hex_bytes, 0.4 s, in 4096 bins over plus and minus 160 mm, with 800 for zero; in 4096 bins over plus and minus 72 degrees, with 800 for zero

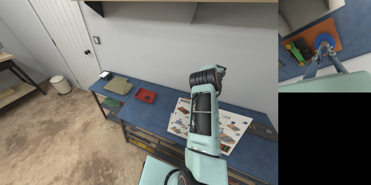R 514 611 527, 1 100 1, -84 0 54, 15. Base. Camera 1543, 0 71 70, 100 0 0

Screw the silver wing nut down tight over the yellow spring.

7F68078007F88027FDA34800800800
